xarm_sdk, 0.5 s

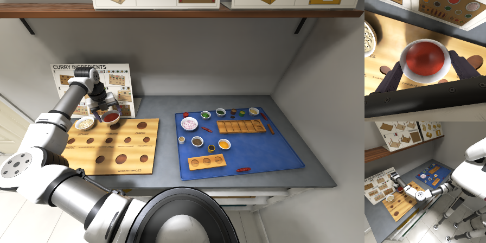R 726 372 92, 0 0 -100, 51 -86 0, 90. Base. Head 0 48. Camera 249 0 578, 67 0 -74, 0 -100 0
arm.set_servo_cartesian([725.5, 372.2, 91.6, -179.9, 0.1, 30.5])
arm.set_gripper_position(693)
base.move(0.0, 0.0, 0.0)
head.move(0.0, 47.9)

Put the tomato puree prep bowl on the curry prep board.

arm.set_servo_cartesian([722.1, 375.8, 50.3, -180.0, 0.1, 30.5])
arm.set_gripper_position(618)
base.move(0.1, 0.1, 0.0)
head.move(-0.1, 47.9)
